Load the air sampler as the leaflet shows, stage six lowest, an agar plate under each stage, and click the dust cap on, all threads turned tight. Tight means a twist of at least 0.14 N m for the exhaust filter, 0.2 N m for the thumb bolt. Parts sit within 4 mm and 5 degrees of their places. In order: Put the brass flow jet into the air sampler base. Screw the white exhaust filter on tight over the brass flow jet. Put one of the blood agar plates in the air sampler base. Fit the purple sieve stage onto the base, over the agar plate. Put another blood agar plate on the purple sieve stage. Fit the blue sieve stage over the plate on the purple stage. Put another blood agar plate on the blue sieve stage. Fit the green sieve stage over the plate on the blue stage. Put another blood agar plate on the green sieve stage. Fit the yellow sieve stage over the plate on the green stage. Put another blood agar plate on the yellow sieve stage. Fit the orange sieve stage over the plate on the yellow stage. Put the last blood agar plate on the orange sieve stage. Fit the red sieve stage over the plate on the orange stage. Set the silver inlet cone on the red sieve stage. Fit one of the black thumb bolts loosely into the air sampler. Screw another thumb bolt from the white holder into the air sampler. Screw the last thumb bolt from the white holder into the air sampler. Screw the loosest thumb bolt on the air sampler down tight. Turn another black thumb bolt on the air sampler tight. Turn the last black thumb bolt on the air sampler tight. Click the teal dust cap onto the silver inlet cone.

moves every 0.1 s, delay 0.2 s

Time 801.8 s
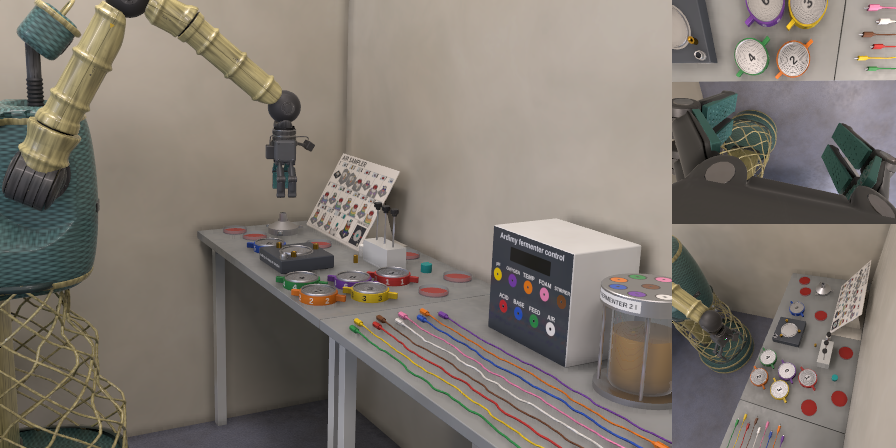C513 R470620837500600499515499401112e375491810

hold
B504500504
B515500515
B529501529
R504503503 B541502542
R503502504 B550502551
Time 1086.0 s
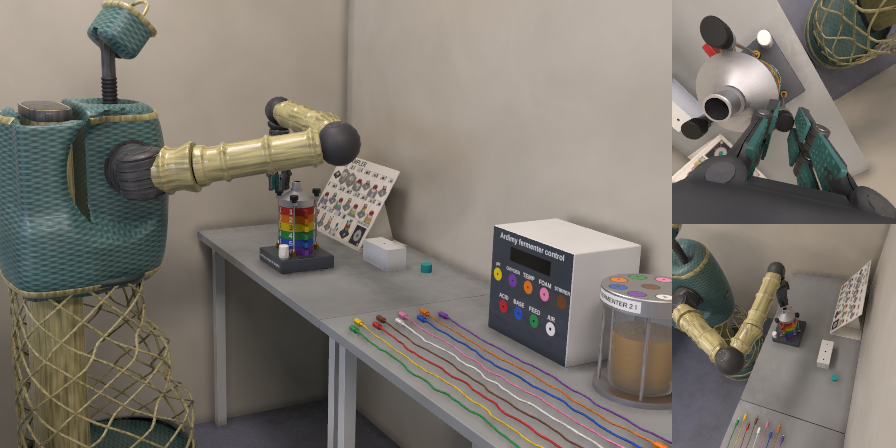C513 R461634936500600500415500552023e505583824

R501499500500551500500e498490498
R501499500500551499500e497488500
R501499500500551499500e497487499
R501499500500551500500
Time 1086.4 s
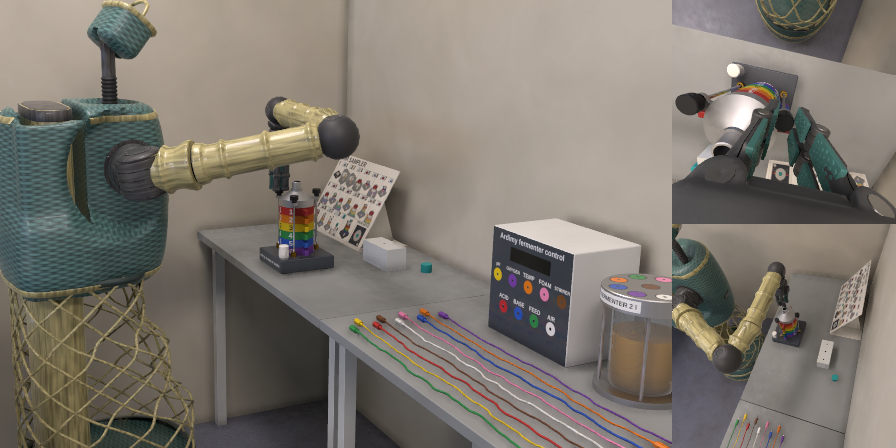C513 R461634936499600499475501597023e505579824

R501500500500551500500e496486500
R501500500499552500500e497488500
R501500500499553500500e496486500
R501500500499553500500e496486500
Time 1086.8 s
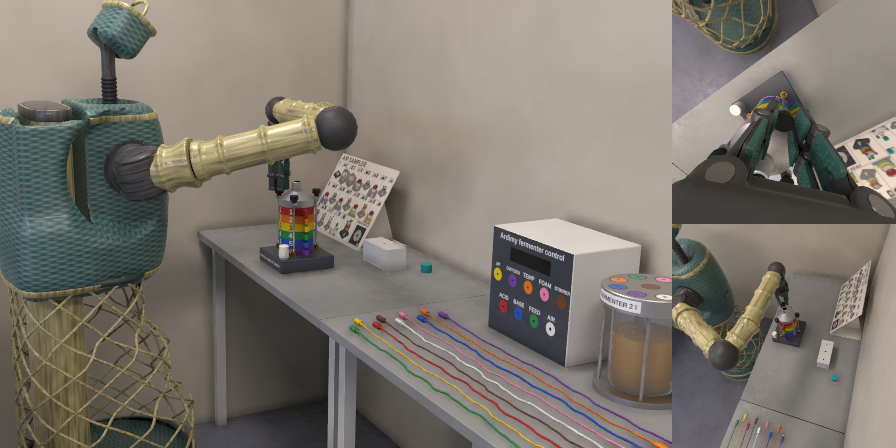C513 R461634936500600500549501587023e503573823

R501500500499553499500e496486500
R501500500499553500500e495484501
R500500500500554500500e495484499
R500500499500554500500e495486500
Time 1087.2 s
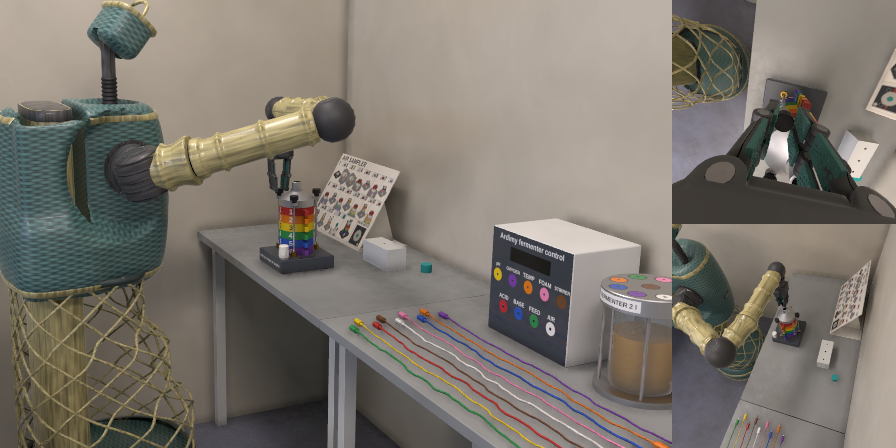C513 R461634936500600499597500526023e502568823

R500500500499553500500
R500500500499552500500e494483500
R500500500500546500500
R500500500500526500500e497492500
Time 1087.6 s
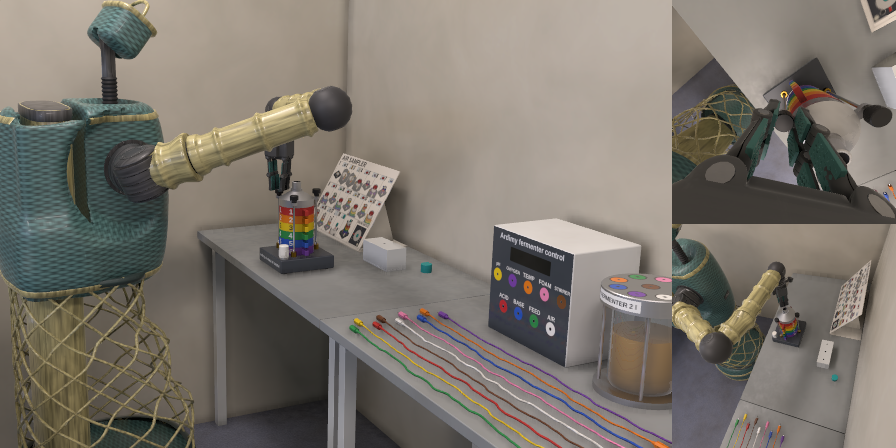C513 R461634936500600499586500448023e499561823

R500500500500508500500
hold
hold
R500500500500500500510
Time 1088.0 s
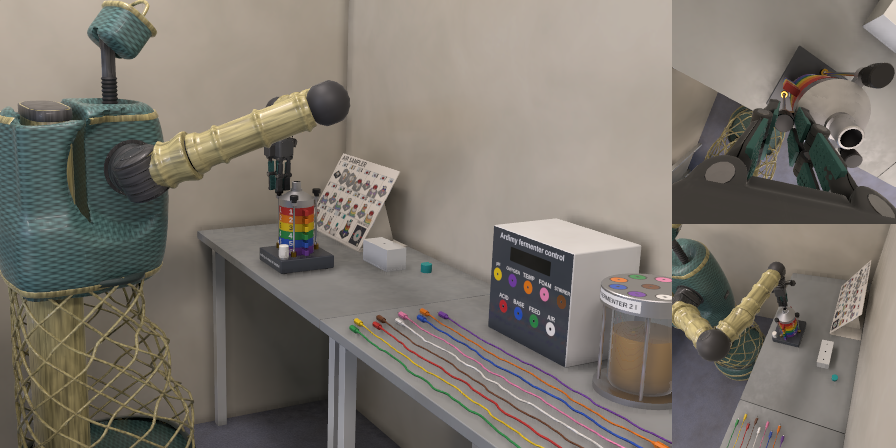C513 R461634936500600499564500423023e498557823

R500500500500500500507
hold
hold
R499497500
R499489500
